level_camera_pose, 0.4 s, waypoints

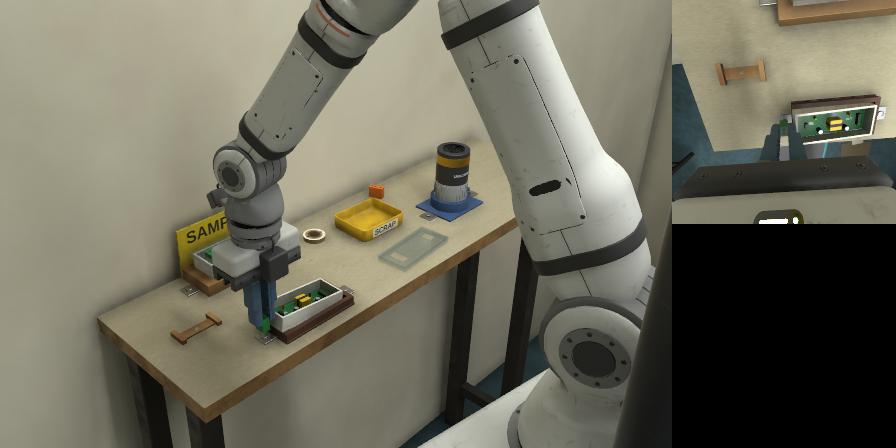R -107 610 820, 0 100 0, 71 0 70, 11. Base. Camera 654, 0 50 87, 100 1 0
R473652455500600500571500570011 B500500500

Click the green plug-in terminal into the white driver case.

R475652457500600500571499570000
